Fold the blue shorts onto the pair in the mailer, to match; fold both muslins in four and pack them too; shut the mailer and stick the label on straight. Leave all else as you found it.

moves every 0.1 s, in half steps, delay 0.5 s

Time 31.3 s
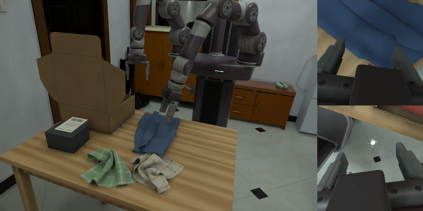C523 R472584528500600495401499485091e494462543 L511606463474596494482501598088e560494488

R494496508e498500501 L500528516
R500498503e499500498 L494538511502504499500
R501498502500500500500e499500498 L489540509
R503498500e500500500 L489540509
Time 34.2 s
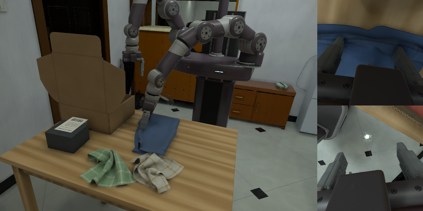C523 R465582533500600500404500470094e493462547 L487623477480598504517500598092e544520494

L493452501
L525442492500504500500
L555446484500506497500
L570444480499508496500
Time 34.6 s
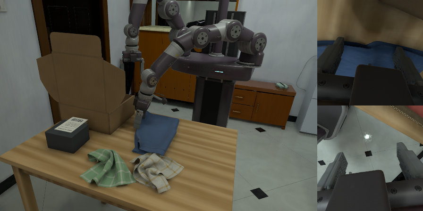C523 R465582533500600500404500470094e493462547 L479623478480598504517500599092e542526496

L573444477498510494500
L572446480499510493500
L572446480499510493500
L572446480499510493500
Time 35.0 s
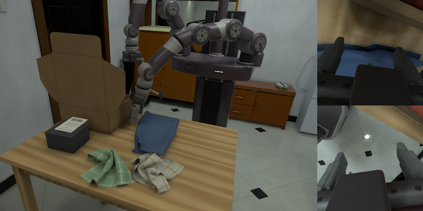C523 R465582533500600500404500470094e493462547 L479616478480598504518500598092e543519496

L568450481499508493500
L545468488499506496500
L517488496
hold
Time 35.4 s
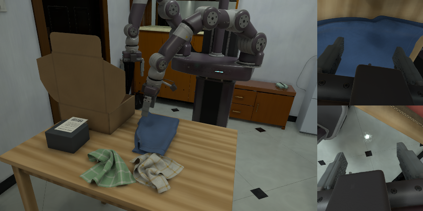C523 R465582533500600500404500470094e493462547 L495603473484599504526500597092e553499493

hold
R513500473500484500497 L513508494500500497500
R524500442500468500494 L525518489499502496496
R528502428500462500500 L528522487499502496500
